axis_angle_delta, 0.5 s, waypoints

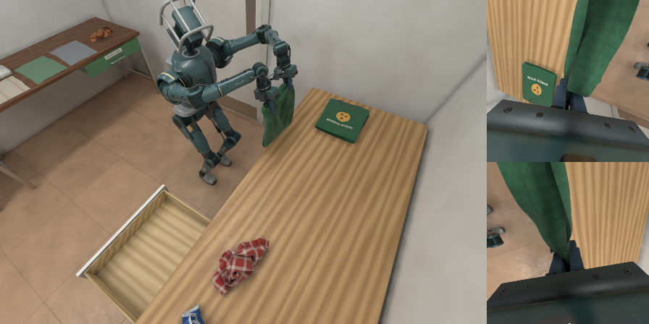R 590 -63 1134, 34 0 -94, 94 1 34, 9. L 592 129 1141, 35 -1 -94, -94 -1 -35, 9. Base. Camera 970 -837 1902, -34 46 -82, 83 55 -4

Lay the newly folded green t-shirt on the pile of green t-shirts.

right position: 0.0 0.0 0.0; rotation: 0.14 0.99 -0.08 0.2; gripper: 0.5
left position: 0.0 0.0 0.0; rotation: 0.31 0.95 0.03 0.1; gripper: 0.6
base: 1.3 1.0 0.0
